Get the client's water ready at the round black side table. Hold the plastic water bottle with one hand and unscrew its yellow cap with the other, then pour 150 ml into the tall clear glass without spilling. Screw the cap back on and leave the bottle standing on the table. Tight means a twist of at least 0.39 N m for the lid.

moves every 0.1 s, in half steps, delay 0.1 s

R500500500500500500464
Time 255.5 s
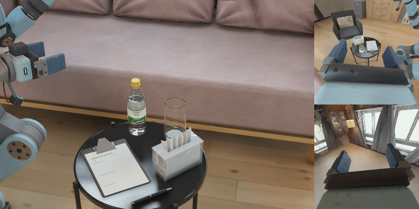C535 R435643503576507564435509576094e334711450 L434654654535507407408522467094e344711667

R502502505502500505500 L502506496
R507504513503502511500 L505516491499496502500
R512510527507504524500 L510534478496492503500
R516516545513506539500 L515554465496488503500
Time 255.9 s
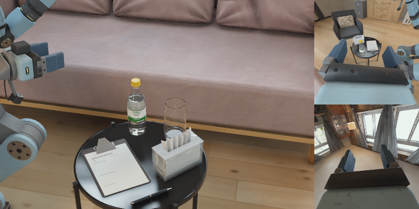C535 R437644506576513564436500577058e337711454 L436658651538506408409521464094e342712664

R523520558517508553500 L520572456495486504500
R525522566517512560500 L521582450494484503500e464522421
R528526570518518562500 L523586446494482503500e466520413
R525524571519522561500 L523586446494482506500e466514417
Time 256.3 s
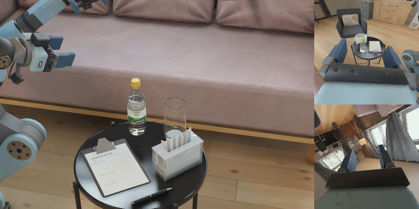C535 R442649520571536560451465580058e351711471 L440675641548503413414517453094e334717647

R525524571517524560500e563480569 L523588446494482506500e467510420
R526524569513528560500e566470541 L523586446494482506500e459502446
R527524567511532559500e571464521 L524584445494482506500e449494488
R523522570512534557500e572458506 L522586448494482506500e452492501
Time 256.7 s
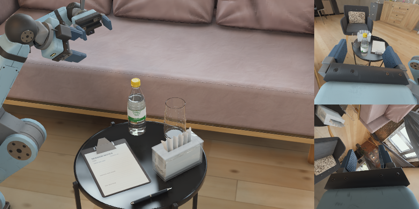C535 R448654535561561551491442581058e365705482 L446694628560502420420511441094e325718636

R523522570511538554500e572452501 L522588448494482506500e461494504
R525522566508542552500e572448506 L523586446494482503500e471494507
R525522566506544551500e571442512 L522586448494482503500e479496505
R522522567502546549500e570440518 L522588448494482506500e490498492
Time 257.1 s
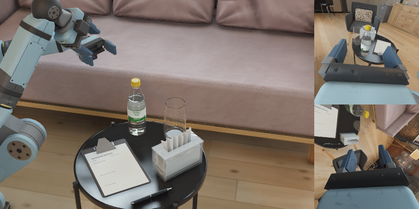C535 R453659551546580539539443572058e381694484 L451713617570500429429506430094e319716636

R523524565501548548500e565436522 L525586446494482506500e502502488
R523528565498550545500e561436527 L530582446495484504500e516504488
R524534561496552541500e555436528 L537580445495490504500e531508490
R524540556494552540500e548436529 L543574444e548508497
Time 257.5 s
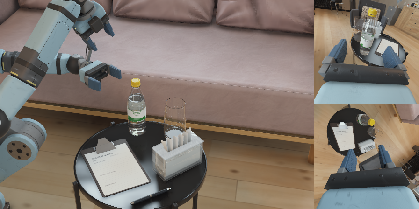C535 R458666565528593522580465549058e395679490 L458732604577499437437500423094e323718633

R524550548490554538500e542438528 L544560449502498501500e552508488
R524558539488554534500e537442527 L541546459e549508481
R520556527489548528500e531448522 L534530468e540506490
R515548515490540522500e524456515 L522516480
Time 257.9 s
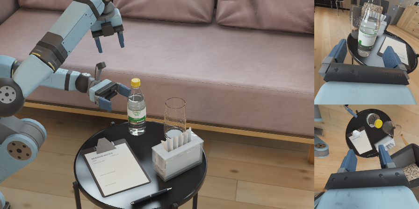C535 R463678574508599506598491515058e403666496 L467742594578500437437500422094e333719630

R510536508491530516500e517466511 L512508491
R507524504492520510500e511478509
R504514502497510505500e505490503
hold
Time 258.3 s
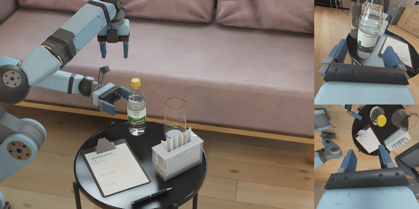C535 R465684575500600500600500498058e406661498 L468743593578500437437500422094e335719629

R500500500500500500500
R500500500 L500500500
hold
L505500496
L513500489
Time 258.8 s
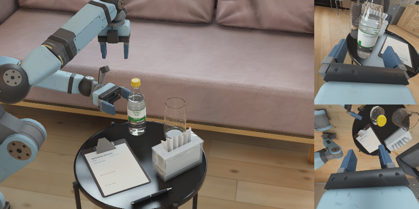C535 R465684575500600500600500498058e406661498 L468743593578500437437500422094e335719629

L527502476e529502498
L542502461e545502493
L549502456e553500483
L549502456e553498486
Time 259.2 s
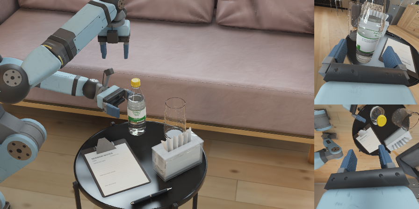C535 R465684575500600500600500498058e406661498 L475744587578500437437500422094e344719627

L537502466
L526502478
L514500487
L508500493
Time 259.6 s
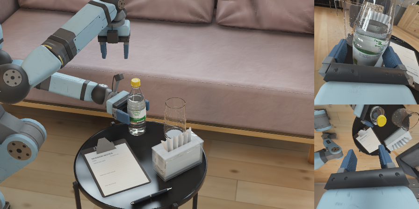C535 R465684575500600500600500498058e406661498 L483744580578500437437500422094e351719624

hold
hold
L500500500500500500460
L500500500500500500460
L500500500500500500460
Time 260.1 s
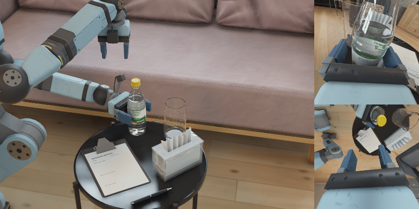C535 R465684575500600500600500498058e406661498 L484744580578500437437500422094e352719624

L500500500500500500460
L500500500500500500460
L500500500500500500490
L500500500500500500490
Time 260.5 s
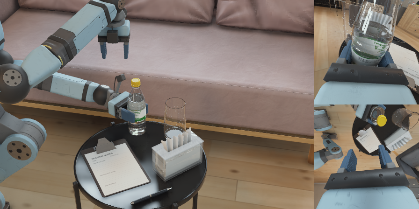C535 R465684575500600500600500498058e406661498 L484744580578500437437500422062e352719624

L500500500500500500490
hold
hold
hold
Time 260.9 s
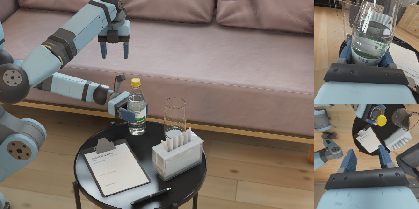C535 R465684575500600500600500498058e406661498 L484744580578500437437500422062e352719624

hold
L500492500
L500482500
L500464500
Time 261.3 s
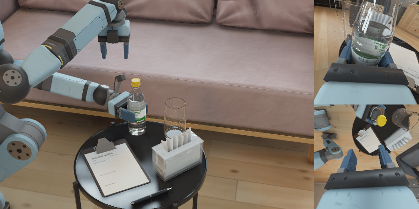C535 R465684575500600500600500498058e406661498 L484743580578500437437500422062e351719625

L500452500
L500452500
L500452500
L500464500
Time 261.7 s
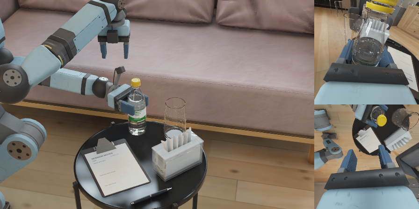C535 R465684575500600500600500498058e406661498 L484733580578500437437500422063e351719632

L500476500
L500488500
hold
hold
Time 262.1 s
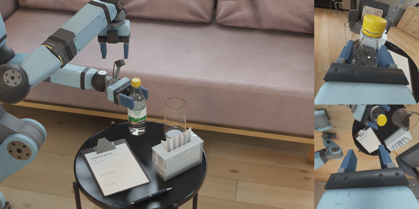C535 R465684575500600500600500498058e406661498 L484729580578500437437500422064e351719634

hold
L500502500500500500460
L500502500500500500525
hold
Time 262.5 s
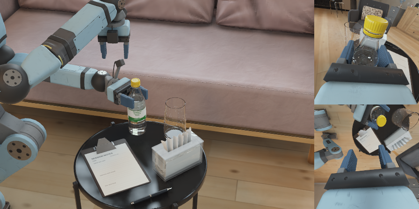C535 R465684575500600500600500498058e406661498 L484729580578500437437500422061e351719634

hold
R500500500
hold
hold
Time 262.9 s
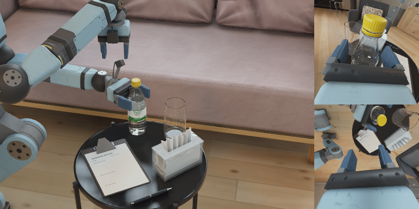C535 R465684575500600500600500498058e406661498 L484729580578500437437500422086e351719634

hold
L500508500
L500518500
L500532500
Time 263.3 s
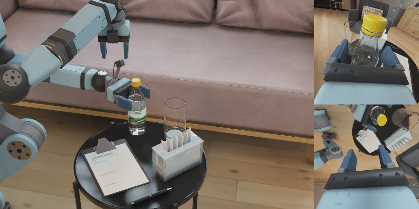C535 R465684575500600500600500498058e406661498 L483730580578500437437500422086e351719632

L500544500
L500550500
L500548500
L500534500
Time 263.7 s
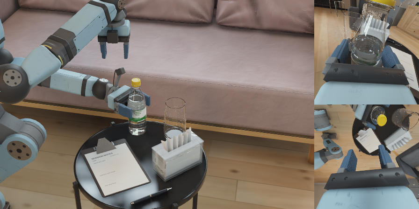C535 R465684575500600500600500498058e406661498 L484740580578500437437500422086e351719625

L500520500
L500510500
hold
hold
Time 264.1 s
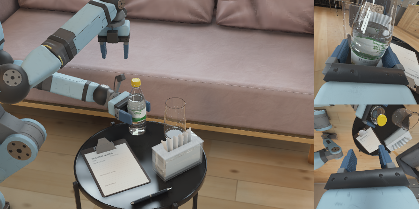C535 R465684575500600500600500498058e406661498 L484744580578500437437500422086e352719624

L500500500500500500460
L500500500500500500460
L500500500500500500460
L500500500500500500460
L500500500500500500490
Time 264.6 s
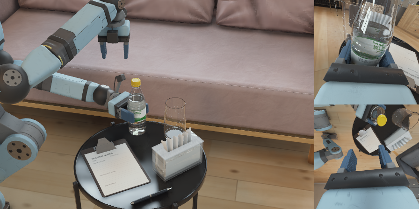C535 R465684575500600500600500498058e406661498 L484744580578500437437500422061e352719624

L500500500500500500490
L500500500500500500490
hold
hold
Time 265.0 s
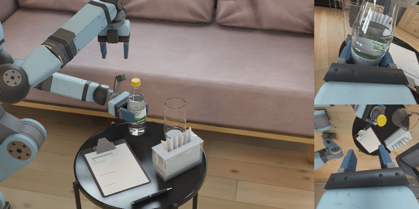C535 R465684575500600500600500498058e406661498 L484744580578500437437500422061e352719624

hold
hold
L500492500
L500482500
L500464500
